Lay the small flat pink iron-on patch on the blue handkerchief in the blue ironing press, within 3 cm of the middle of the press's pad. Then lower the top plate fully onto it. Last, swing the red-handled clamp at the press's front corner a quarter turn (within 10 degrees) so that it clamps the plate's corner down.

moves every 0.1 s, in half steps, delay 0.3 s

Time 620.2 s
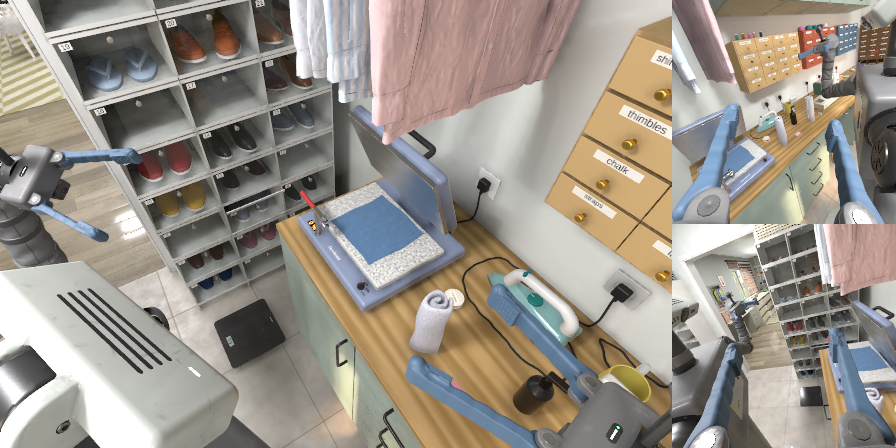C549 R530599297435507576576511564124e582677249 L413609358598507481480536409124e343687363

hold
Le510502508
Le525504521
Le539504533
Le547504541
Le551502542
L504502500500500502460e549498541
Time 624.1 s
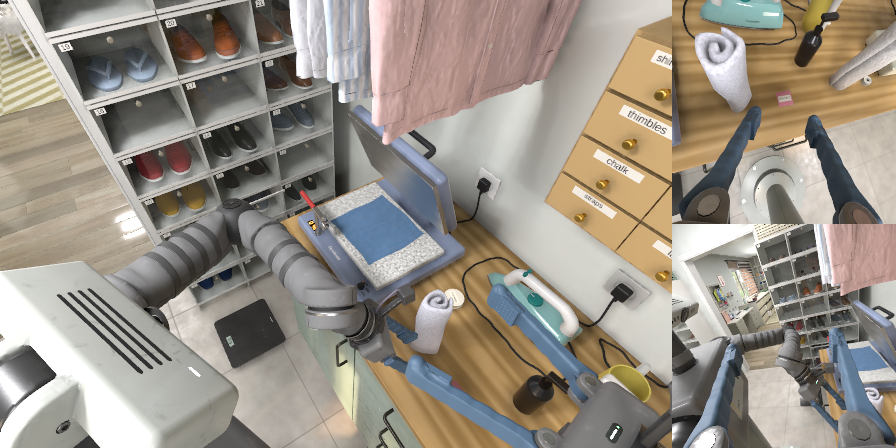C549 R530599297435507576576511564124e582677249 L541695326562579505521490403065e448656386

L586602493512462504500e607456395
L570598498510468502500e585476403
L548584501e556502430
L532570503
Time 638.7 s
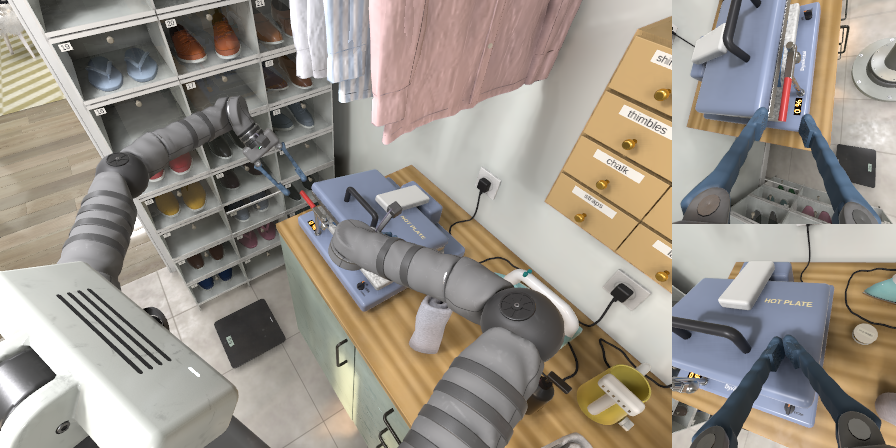C549 R530699405540570559579505439000e557623310 L466694455559577474423543453046e386636400

R496548496
R496540496494500500500
R496532496
hold
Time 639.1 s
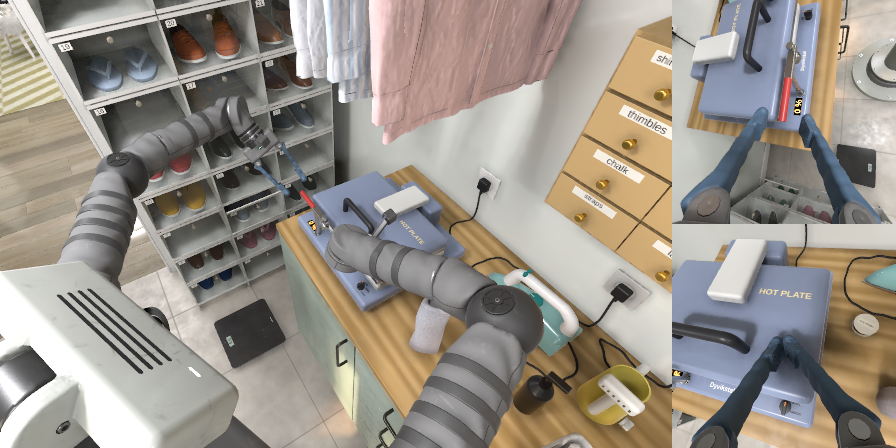C549 R530707405542573555578501438000e555627313 L466694455559577474423543453046e386636400

L500502502
hold
hold
hold
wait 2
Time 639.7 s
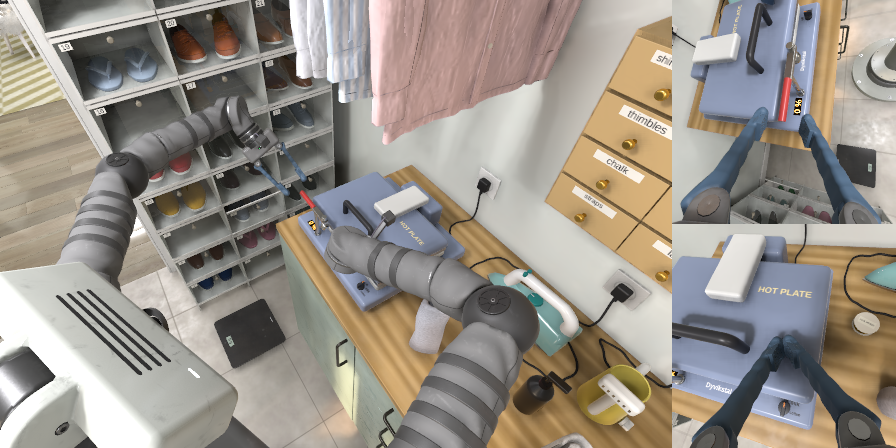C549 R530707405542573554578501438000e554628313 L466694455559577474423543453046e386636400

hold
hold
L500502502
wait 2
L514518498
L526534491
L536548487
L538550485
L532544487
L526534491
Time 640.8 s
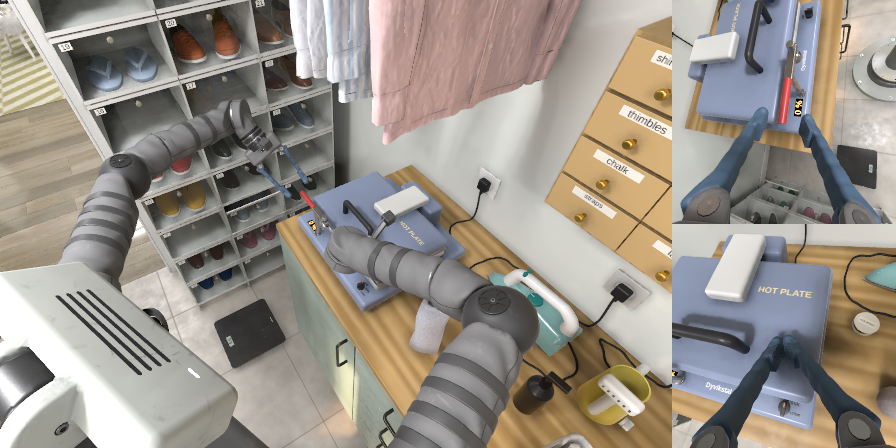C549 R530707405542573554578501438000e554628313 L469698453559577474423543453046e387638400

L516520496
hold
hold
hold
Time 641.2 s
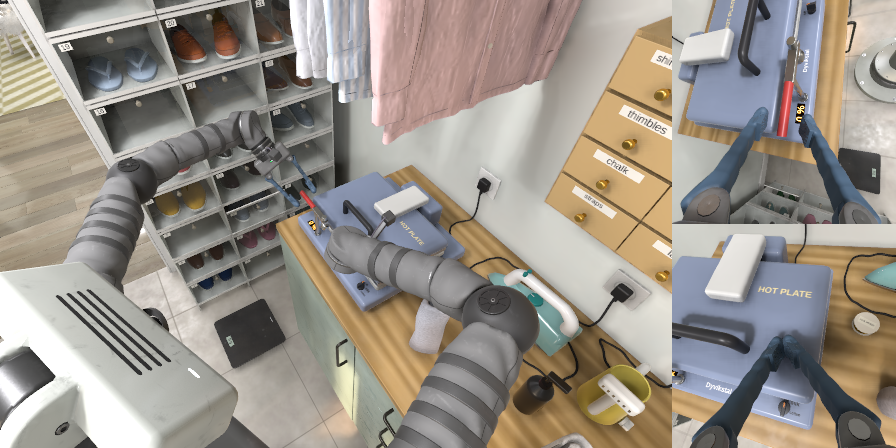C549 R530707405542573554578501438000e554628313 L474704452559577474423543453046e389641401

L500502500500500500462
hold
hold
hold
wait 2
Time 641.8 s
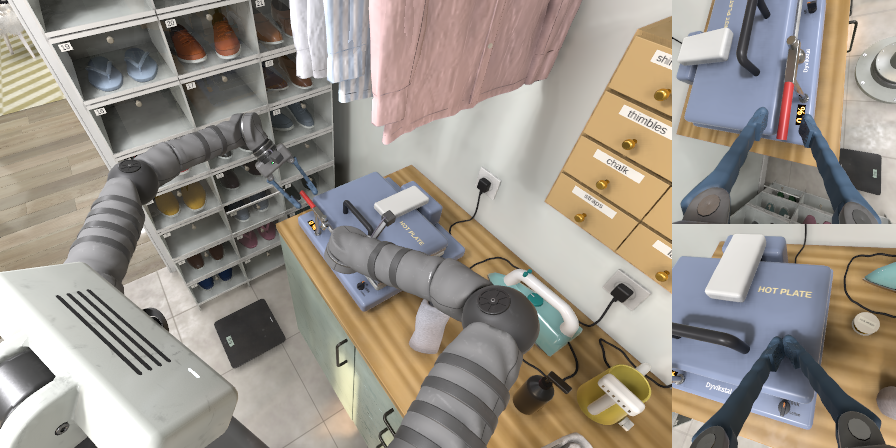C549 R530707405542573554578501438000e554628313 L474705451559577474423543453045e389641401

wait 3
L496502500496492502500
L492502496494484504500
L486502492488472506500
L482502487486464506500
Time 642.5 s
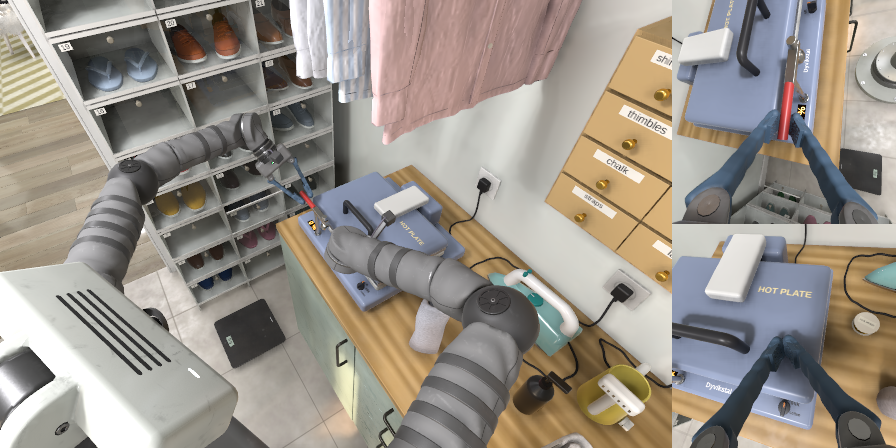C549 R530707405542573554578501438000e554628313 L474704451559577474423543452013e389641401

L482502485482458507500
L479502481480456507500
L481502479480456507500e442484486
L483500478480456507500
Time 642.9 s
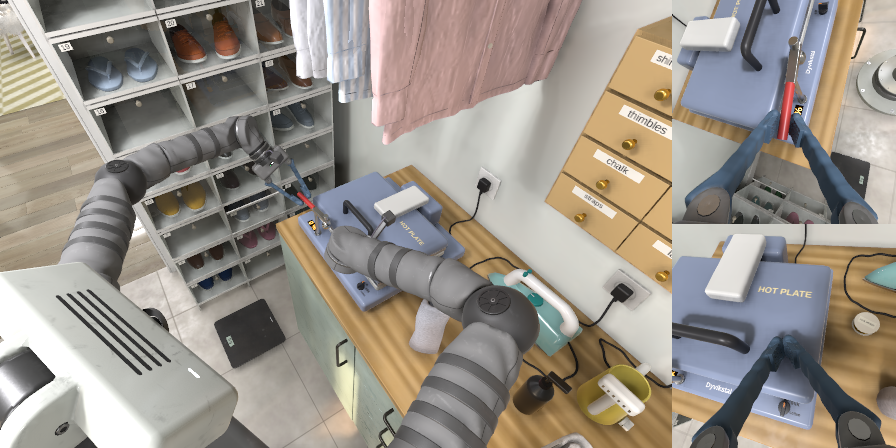C549 R530707405542573554578501438000e554628313 L472705450561577480432537437013e380640399

L485500476480456507500
L487500476478456507500
L485500470476456505500
L483502465476456505500
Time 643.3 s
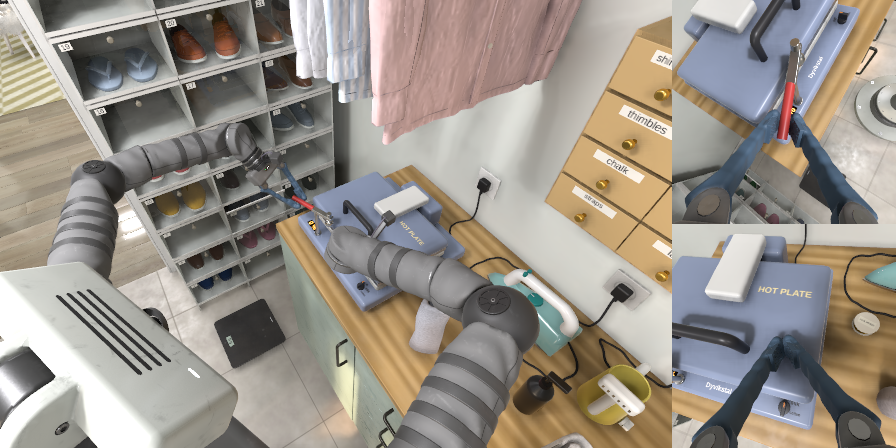C549 R530707405542573554578501438000e554628313 L469705447562577488449528419013e371638397

R496526494 L485502460476454503500
L489502462476456503500
L493504466476456503500
L497504468476456501500
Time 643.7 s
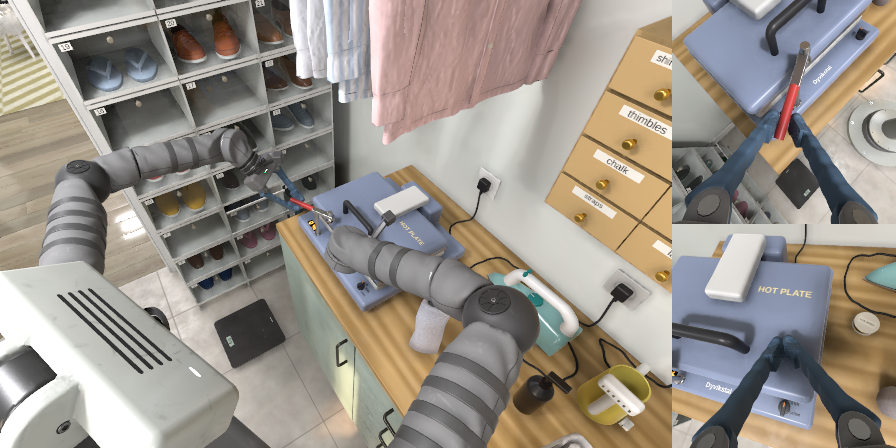C549 R530707405542573554578500438000e554628313 L467705444562578496471518406014e365636394

L499504468476456501500
R496526496 L501504468478456501500
L503506468478456501500
L505506468478456499500
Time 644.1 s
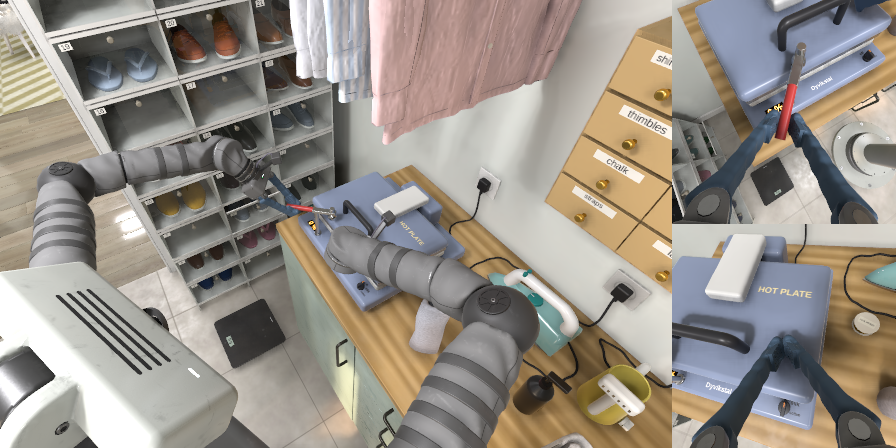C549 R530707405542573554578501438000e555628313 L466705440562579503496507400014e359635392

L509506468476456499500e490488494
L511508468476456499500e496486496
L513508470476456499500
L515508470478456497500
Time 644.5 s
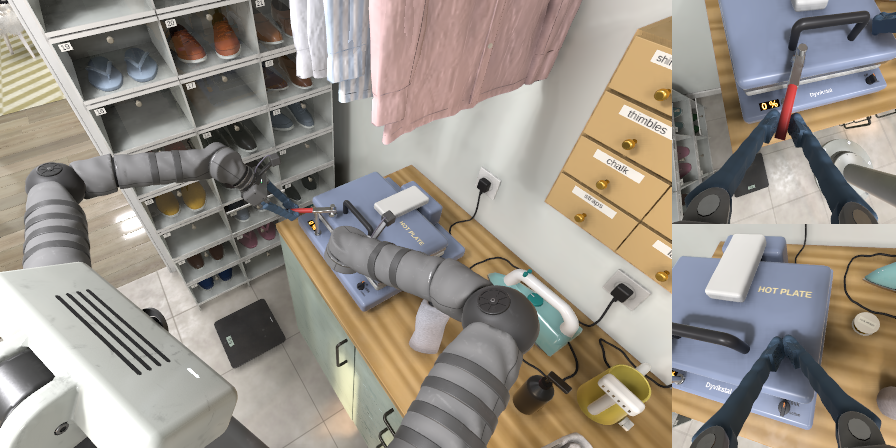C549 R530707405542573554578500438000e555628313 L466705436561579510521496402014e356634390

L517508471478458497500
L519508473480460497500
L517508477484468496500
L518508483488476496500
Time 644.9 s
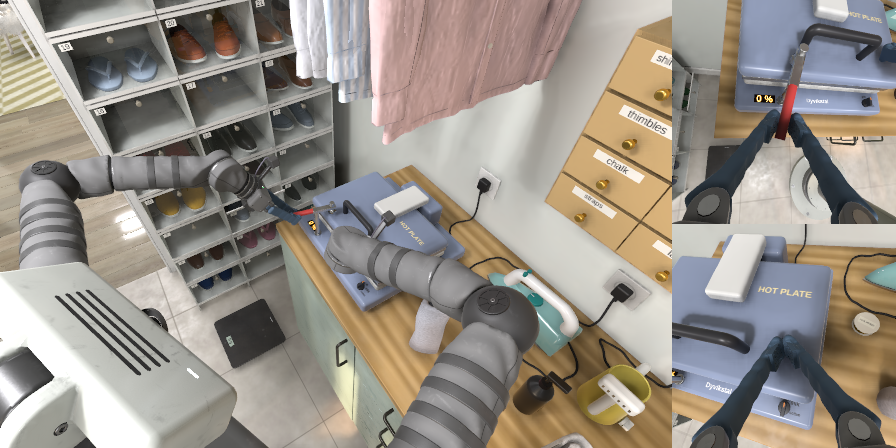C549 R530707405542573554578500438000e555628313 L467705432558579517545486412014e355632389

L514508490492486498500
hold
hold
hold
